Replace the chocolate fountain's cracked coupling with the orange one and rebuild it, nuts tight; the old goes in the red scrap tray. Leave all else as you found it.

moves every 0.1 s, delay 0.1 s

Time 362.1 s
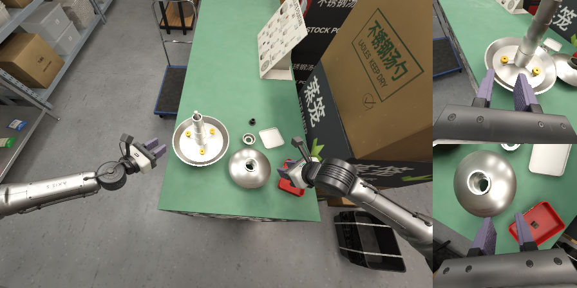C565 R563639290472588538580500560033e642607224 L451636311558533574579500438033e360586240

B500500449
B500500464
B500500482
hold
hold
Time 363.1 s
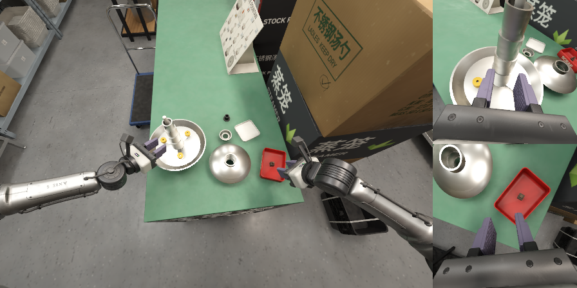C565 R563639290472588538580500560033e642607224 L452636312558533574579500439033e360586241

L510505513
L505504507
L502501502
hold
L500500500
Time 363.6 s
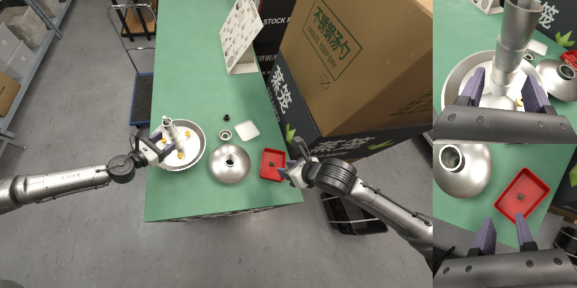C565 R563639290472588538580500560033e641607224 L456638317558533575579500439066e364589247

hold
hold
L505503507
L511505513
L514505517
L513505516
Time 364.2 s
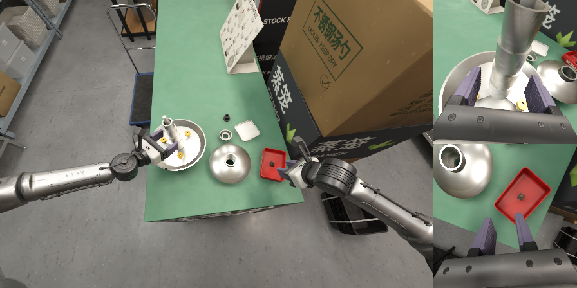C565 R563639290472588538580500560033e642607224 L458639320558533574579500438072e366590250

L510504513
L508503510
L505501506
hold
hold
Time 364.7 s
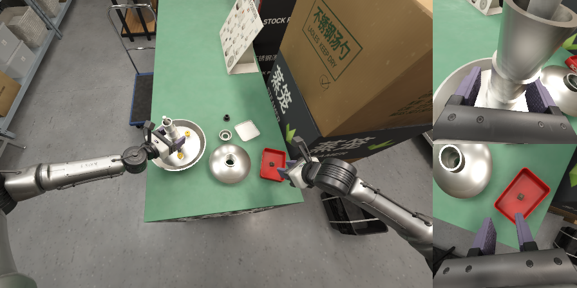C565 R563639290472588538580500560033e641607224 L463641326558533574579500438072e371592256

hold
hold
L500500500500500499460
L500500500500500499460
L500500500500500500460
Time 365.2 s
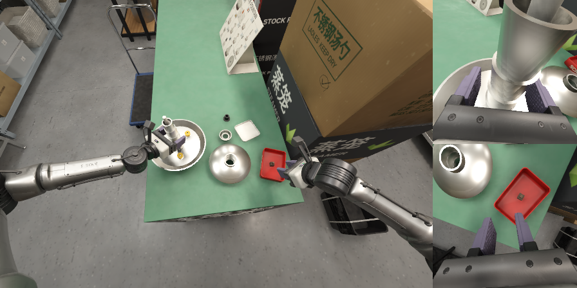C565 R563639290472588538580500560033e641607224 L463641326558532574579499439072e371592256

L500500500
hold
L500500499500500500460
L500500500500500500460
L500500500500500500460
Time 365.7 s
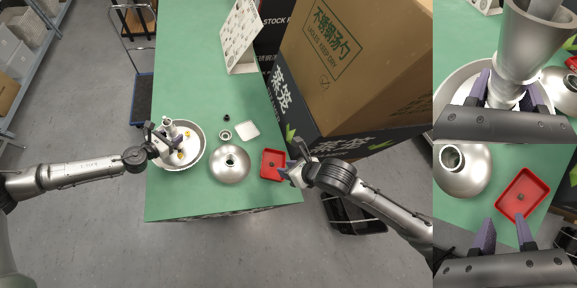C565 R563639290472588538580500560033e641607224 L463641326558533575579500439047e371592256

L500499500500500500490
L500494500500500500490
L500488501500500500490
L502485509500504500500
L505483520501509499500
L509482533502513498500
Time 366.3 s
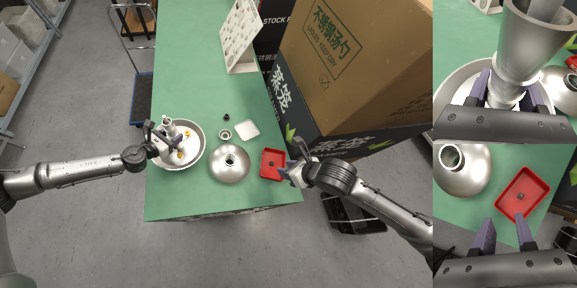C565 R563639290472588537580500560033e641606224 L463641327559534573578500438047e371591257

L512483544502515498500
L511487549503515499500
L510488548504515500500
L510488546504514500500
L511486544503514499500
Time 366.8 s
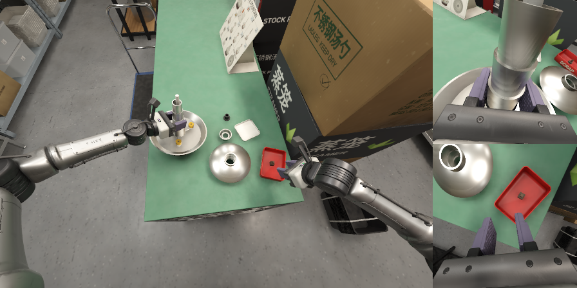C565 R563639290472588537580500560033e642607224 L467638343577534554557498418047e378593265

L510484539502513499500
L508484532501509499500
L506484521501504498500
L502485513502501498500
hold
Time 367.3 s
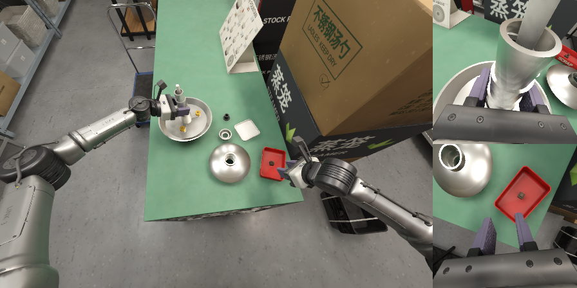C565 R563639290472588538580500560033e641606224 L471638357587534537539499408047e391599274

hold
hold
L500488505
L500492503
L500495502
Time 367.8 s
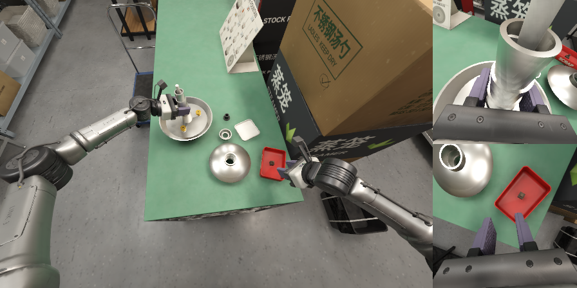C565 R563639290472588537580500560033e642606224 L471638358587533537540500408047e391599274

L501497502
L501498501
hold
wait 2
L501498501500500499525
hold
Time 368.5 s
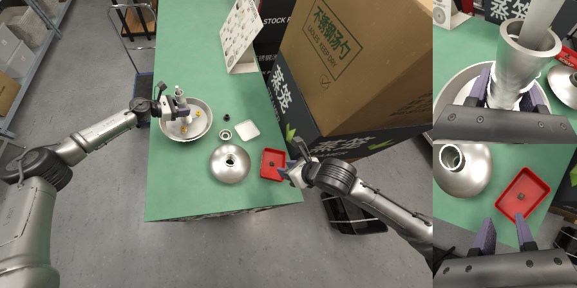C565 R563639290472588538580500560033e642607224 L471638357587533537540500408047e390600273

hold
hold
hold
hold
hold
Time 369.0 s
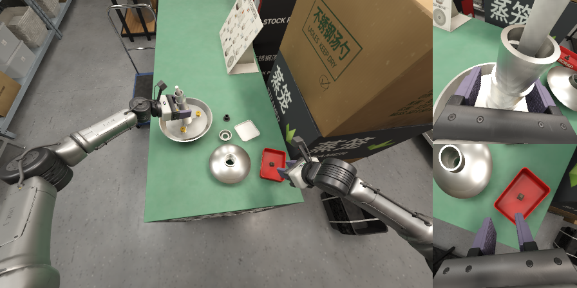C565 R563639290472588538580500560033e641607224 L471637357587532537540500408072e391600273

hold
L495500499
L488500495
L480499491
L473498488
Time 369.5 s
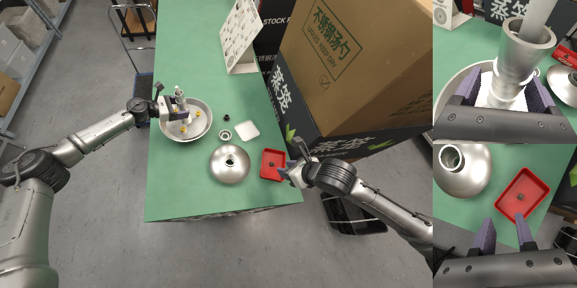C565 R563639290472588538580500560033e641607224 L468638356587532537540500408072e389600271

L474498488
L479498490
L487498494
L494499498
hold
